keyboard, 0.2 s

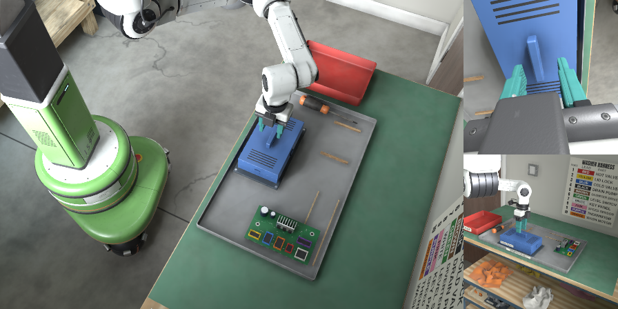R 111 1070 715, 0 100 0, -90 0 43, 45. Base. Camera 1187, -1 86 51, 100 1 0

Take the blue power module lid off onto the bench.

> f2
